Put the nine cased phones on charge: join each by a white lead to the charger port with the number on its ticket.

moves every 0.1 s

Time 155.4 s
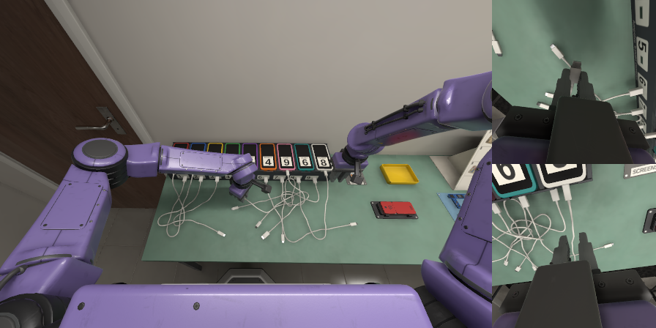C555 R584651340500600500600500499018e581527293 L498671330500600500559500581015e424582309 E500555

L508500520500535500500
L509501520500535500500
L509502520501535500500
L509503520501535500500
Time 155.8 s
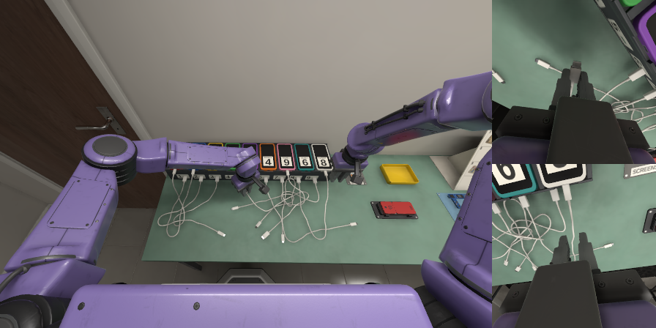C555 R584651340500600500600500499018e581527293 L501671337500600500585500553015e429581310 E500555

L508506520500535500500
L508512520500535500500
L508519520500534499500
L506520521500527499500
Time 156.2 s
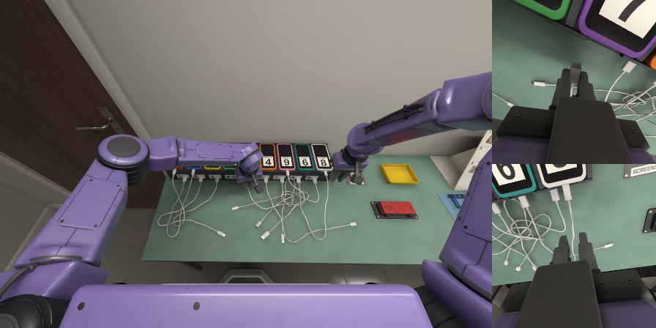C555 R584651340500600500600500499018e581527293 L503674343500600500599500517015e435582311 E500555

L504518521501519500500
L502511516501510500500
hold
L500501503
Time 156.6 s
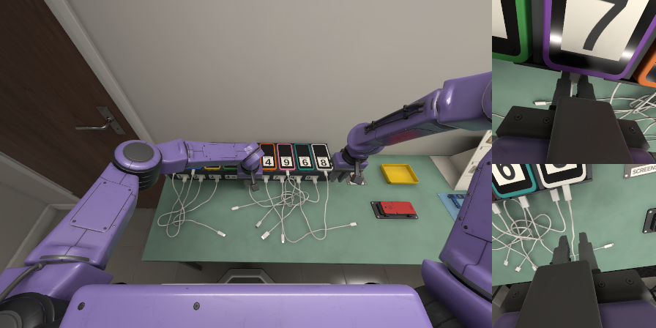C555 R584651340500600500600500499018e581527293 L504679349500600501600500500015e440586310 E500555

hold
hold
L500500502499501500500
L501500503
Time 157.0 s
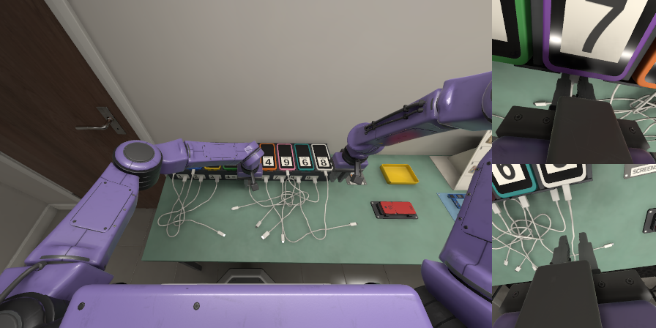C555 R584651340500600500600500499018e581527293 L504679349500600500600500499015e440586310 E500555

L502500503
L502499503499500500500
L502499504
L501499506
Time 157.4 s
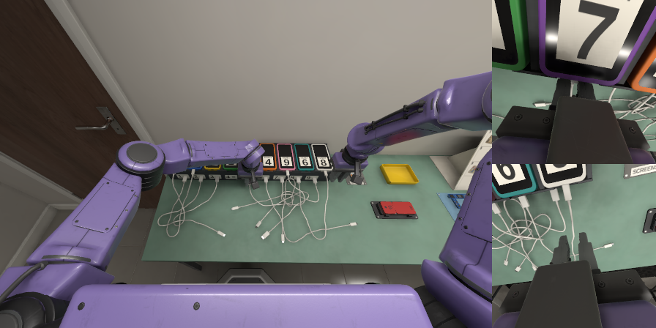C555 R584651340500600500600500499018e581527293 L505679351500600499600500499015e441586310 E500555

L500500508
L500500510
L500500512
L500500514
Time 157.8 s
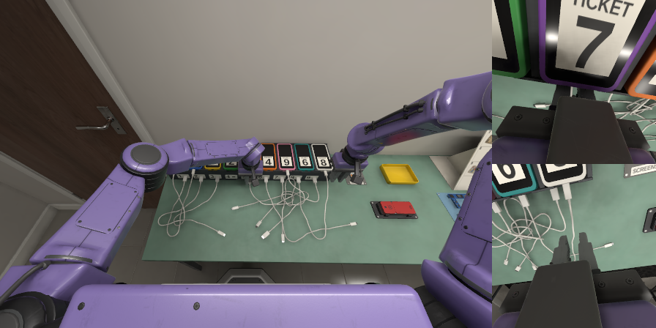C555 R584651341500600500600500499018e581527294 L505679353500600498600500499015e444587311 E500555

L500500514
hold
hold
L500500507
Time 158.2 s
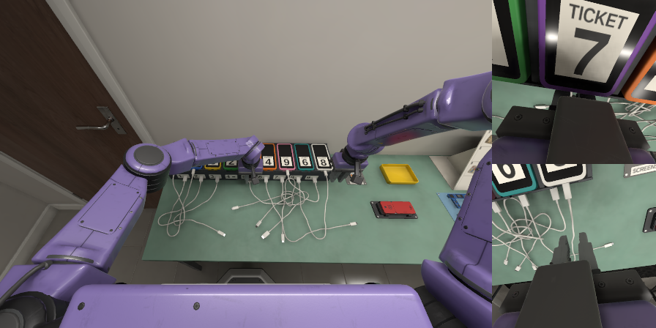C555 R584651341500600500600500499018e581527294 L505679354500600497600500499015e445588310 E500555

L500500505
L500500502
L500500499
L500500498
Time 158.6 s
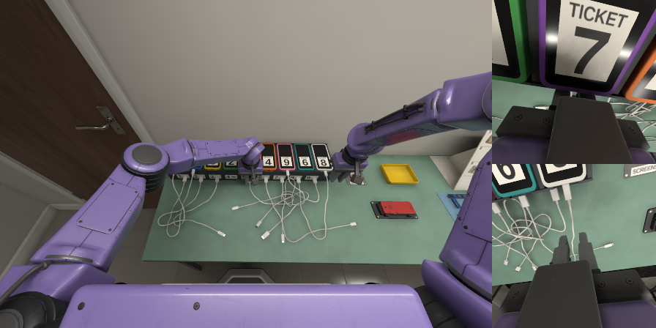C555 R584651340500600500600500499018e581527293 L505679353500600499600500499015e444587310 E500555

hold
hold
hold
R494498494500500500509 L501500498500500500510
R487497489500500500526 L501498498499500500507
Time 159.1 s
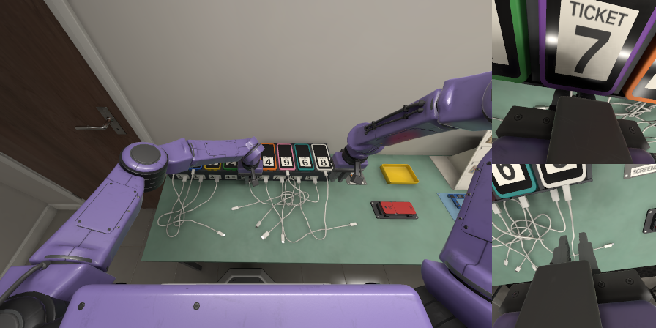C555 R584651340500600500600500499022e580526292 L505679353500600500600500499020e443587310 E500555

R478495481 L500490498
R472493476500500500508 L497481499
R472493476 L484473497
R477495480 L469469494
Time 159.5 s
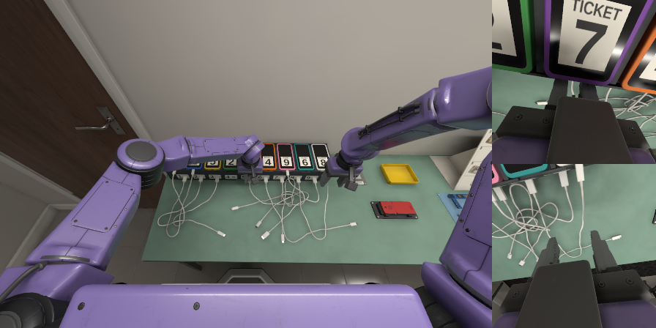C555 R576649334500600500600500499052e575522290 L504675353500600499600500499022e441584310 E500555

R485497487 L454469490
L445471488
R497499498500500500500 L440473486
L438474485e436478483
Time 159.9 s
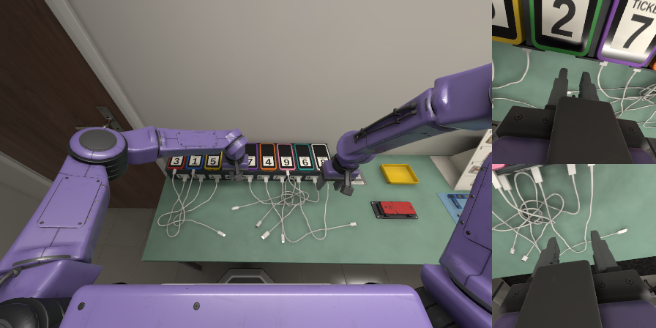C555 R573648330500600500600500499052e573520289 L488665349500600499600500499022e423575309 E500555

R500500500 L438474485
L438474485
L439474486
L443476487
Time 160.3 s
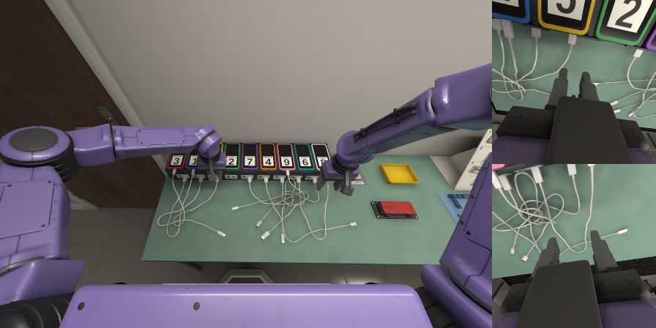C555 R573648330500600500600500499052e573520289 L469657345500600499600500499022e404568302 E500555

L453480489
L465485491
L478491494
hold
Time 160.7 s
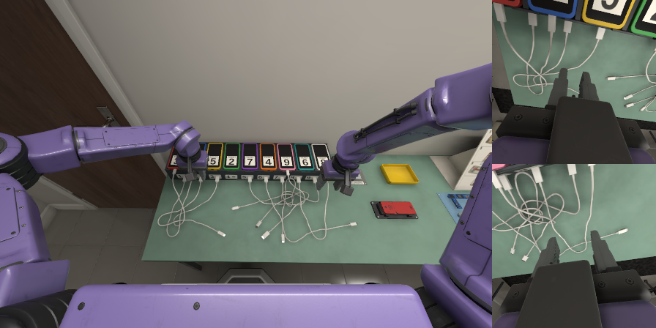C555 R573648330500600500600500499052e573520289 L456651341500600499600500499022e394564295 E500555

hold
L499500500500500500500
hold
hold
R499500498500499500500
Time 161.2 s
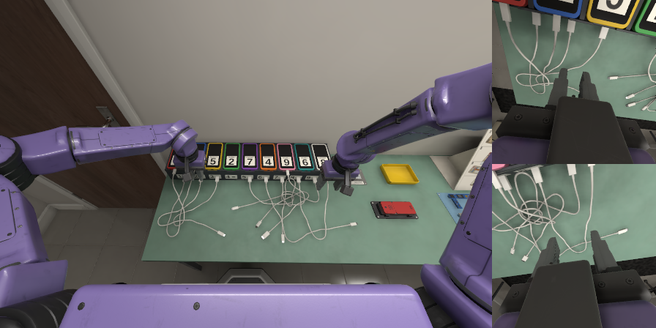C555 R573648330500600500600500499052e573520289 L455651341500600499600500499022e393564294 E500555

R493504493497495501500
R481511483493486502500e505507507
R467519470487475504500e508514512
R454524456482463506500e510520517
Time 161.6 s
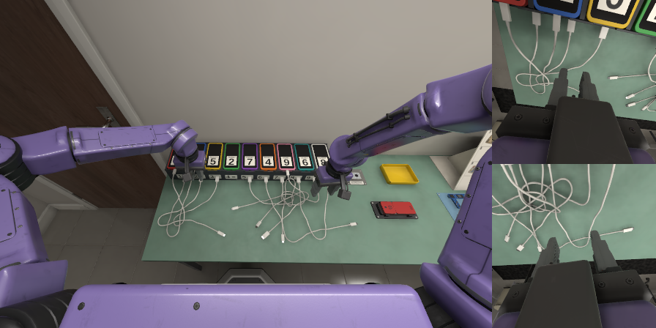C555 R566652325498600491599503516052e574522290 L455651341500600499600500499022e393564294 E500555

R444525444479452509500e512527521
R438522436477443512500e514533524
R437517433478435515500e516539525
R439510436481429518500e518545525
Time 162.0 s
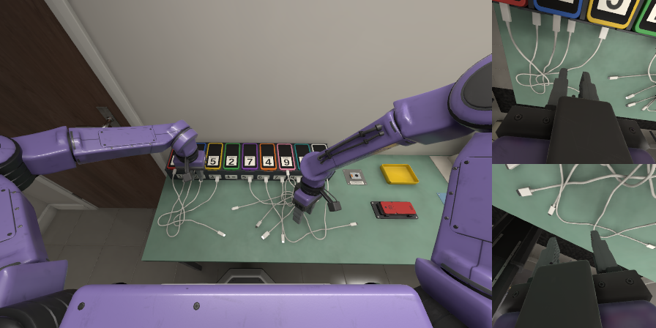C555 R547659304500594466570524568052e577532298 L455651341500600499600500499022e393564294 E500555

R443504446486425521500e519550523
R447498461492425522500e521552520
R450494479500428523500e522551515
R453489496507434522500e521551511
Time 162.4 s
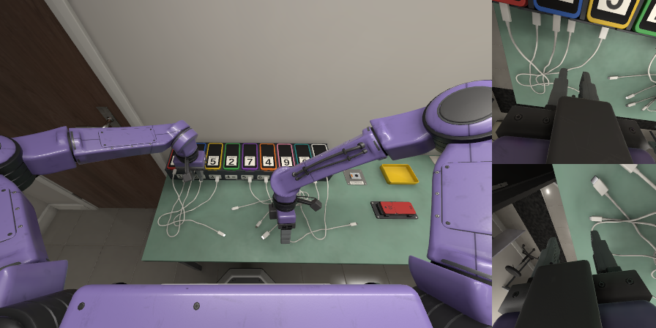C555 R530659292510592462491539592052e583547304 L455651341500600499600500499022e393564294 E500555

R456486512513442521500e519549507
R460483524517450519500e519545503
R465481532519459516500e517539501
R472480534519468513500e517535498
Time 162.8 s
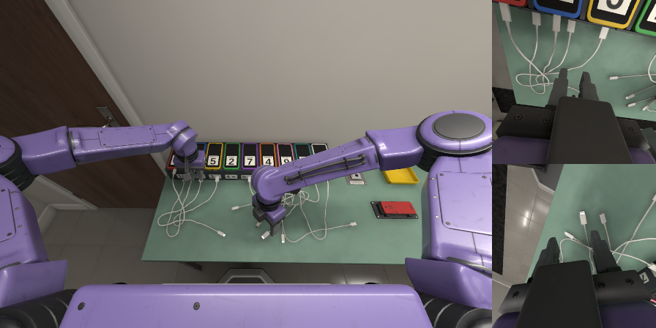C555 R517653299506598483437517576052e589562306 L455651341500600499600500499022e393564294 E500555

R479481533518476509500e513528498
R486485527515484506500e509521498 L500500500
R492489518510491504500e506512498
Re505506498
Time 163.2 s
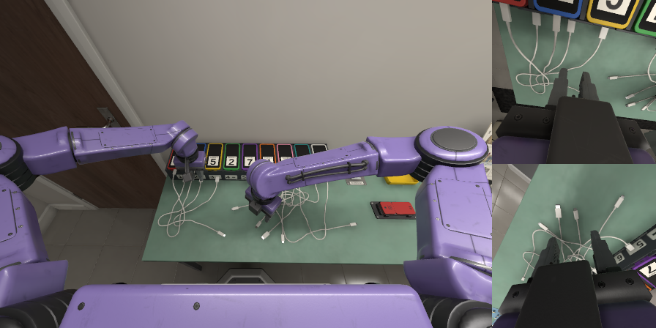C555 R513649307501600499423501564052e593570306 L455651341500600499600500499022e393564294 E500555

hold
hold
hold
hold
R500502500
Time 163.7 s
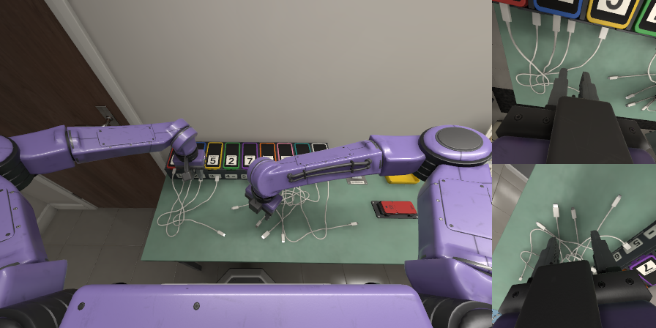C555 R513647307500600500423500564052e593569305 L455650341500600499600500499022e393564294 E500555

R500511501
R501523502
R502539502e497524502 Le500499500
R503550503e496531501
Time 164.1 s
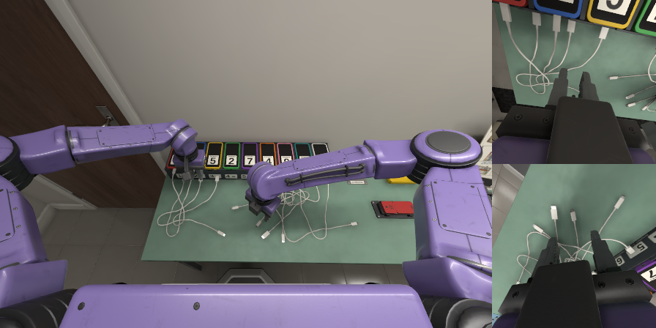C555 R513655308500600500423500564052e593572306 L455650341500600499600500499022e393564294 E500555

R503550502e497532500
R503541503
R502526502
R501513501
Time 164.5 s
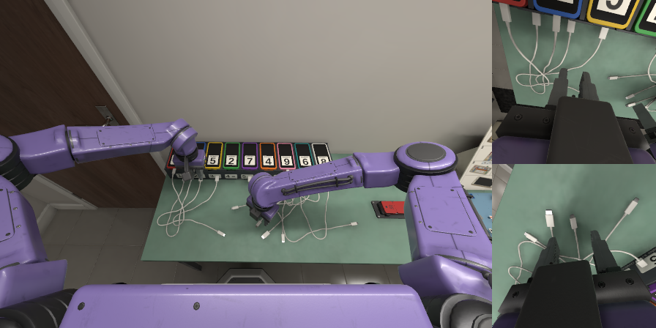C555 R514667309500600499423500564052e591581306 L455650341500600499600500499022e393563294 E500555

hold
hold
hold
R501510500498499499469
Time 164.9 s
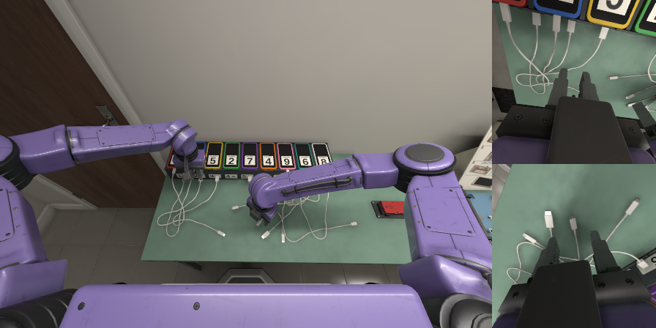C555 R514668309500600500423500564050e591581306 L455650341500600499600500499022e393563294 E500555

R502521502496499499500
R502532502495499498500e493519500
R502537503494499499500e492523499
R502535502e493523498
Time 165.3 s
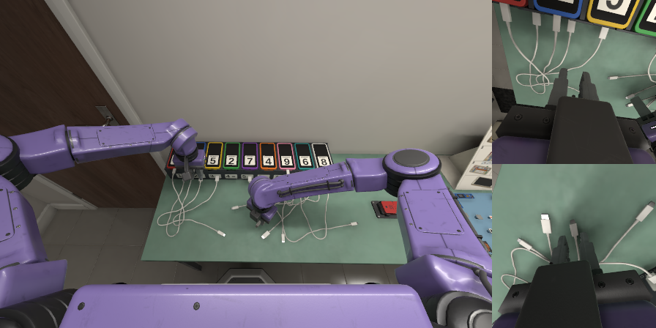C555 R514678310502600494422505563021e589586306 L455650341500600499600500499022e393563294 E500555

R502530500
R501519499
R500510499500500500500
hold
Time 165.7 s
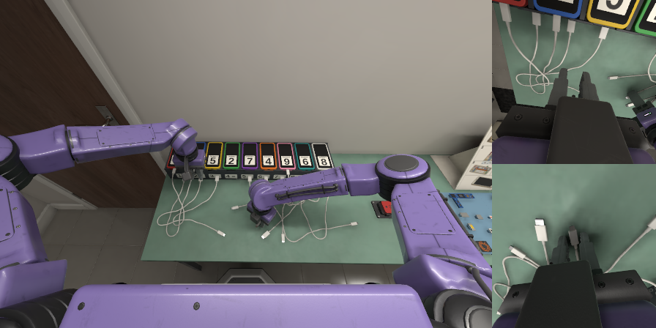C555 R515684310502600493422506562021e588591306 L455649341500600499600500499022e393563294 E500555

R500501500
hold
R500500500500500500479
hold
hold
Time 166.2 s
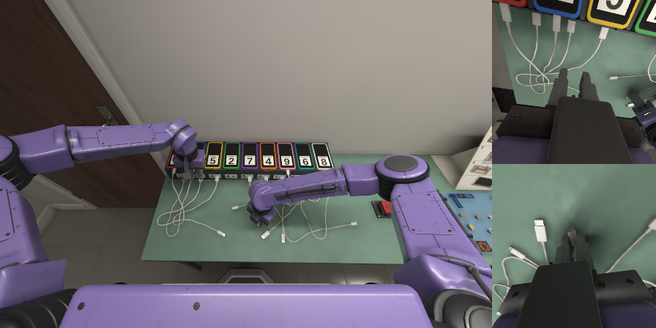C555 R514684310502600493422506562011e588591306 L455649341500600499600500499022e393563294 E500555

hold
R500499500
R500494500501500500500
R500487500502500501500
R500478501504500501500
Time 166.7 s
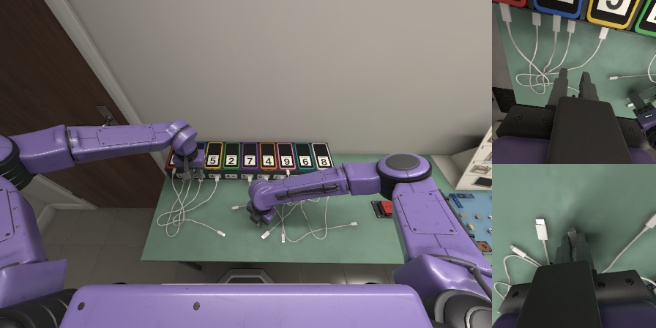C555 R514682309501600494422505562011e588590306 L455649341500600499600500499022e393563294 E500555

R500473501505500501500e509484500
R500473501505500501500e508487499
R500478501504500501500
R500486501
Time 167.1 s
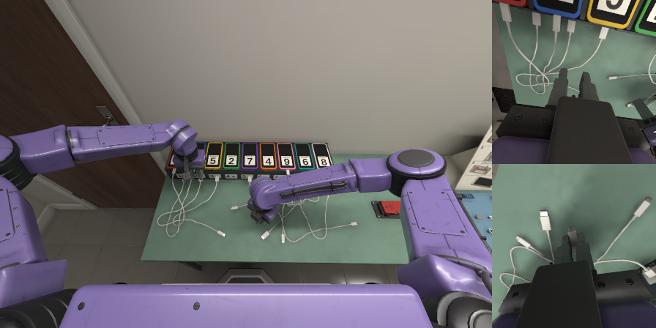C555 R514674310500600499422501563011e591585306 L455650341500600499600500499022e393563294 E500555

hold
hold
hold
hold
R500490502501505500500
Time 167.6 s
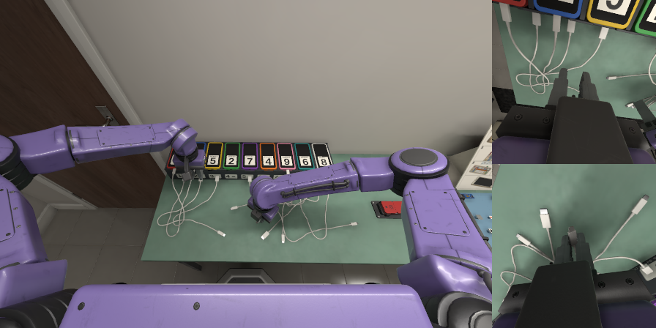C555 R514673310500600500422500563011e591584305 L455650341500600499600500499022e393563294 E500555

R501479505501511501500
R501469511502519502500
R502466514503526503500e511480497
R503471518503531503500e512484496
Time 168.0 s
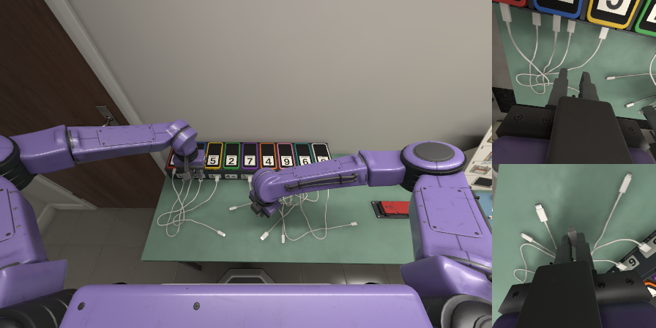C555 R515664313498600502437497577011e594579305 L455650341500600499600500499022e393563294 E500555

R503478518504533503500
R504486520504534503500
R504492520504534503500
R504496521505535502500e500496500
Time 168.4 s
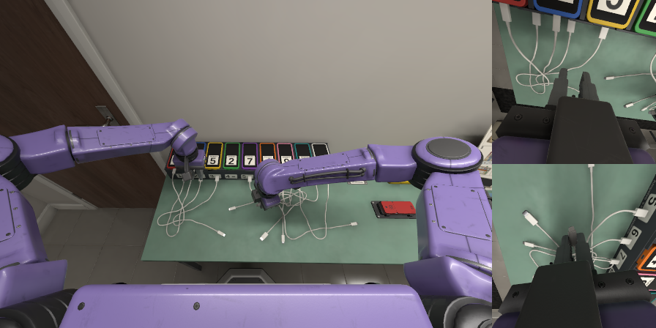C555 R516659320496600508470492595011e596575304 L455650341500600499600500499022e393563294 E500555

R504498520505535502500
R504499520506535501500
R505499520506534501500
R505499520506534500500e492494505
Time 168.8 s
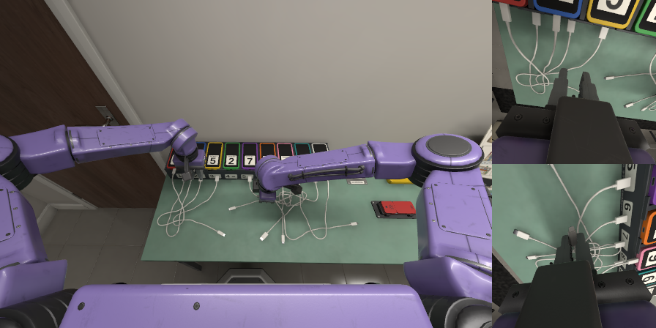C555 R517659326499599515508485599011e595574305 L455650341500600499600500499022e393563294 E500555

R506499520505534500500e491496504
R506500519505535499500e490497505
R506500519505535499500
R506499519505535498500
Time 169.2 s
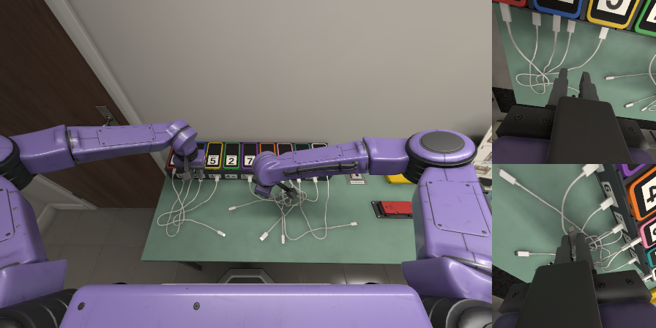C555 R519659332507598519544480587011e592573306 L455650341500600499600500499022e393563294 E500555

R506499519505535498500
R506499519505535497500e481494507
R506500518505535497500e480497507
R506500518505535496500
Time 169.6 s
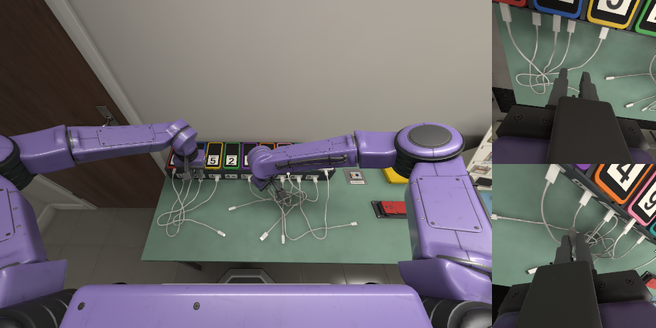C555 R521659338517597519573474563011e586570308 L455650341500600499600500499022e393563294 E500555

R506501518504534496500
R506503517503534496500
R506505517503534496500e475500506
R506509516503535496500e474505506
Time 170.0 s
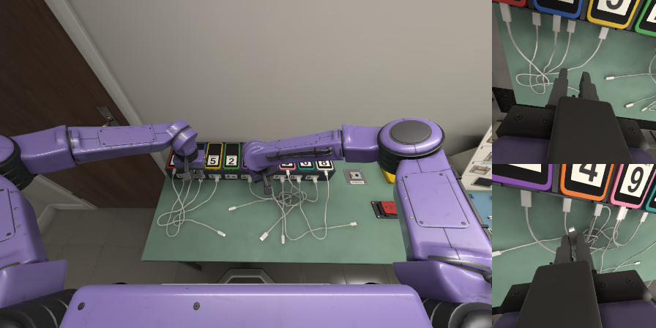C555 R523660344528595514590469530011e578569311 L455650341500600499600500499022e393563294 E500555

R506514516502534495500e474511505
R505515518501528496500
R504513519501520497500
R502508515
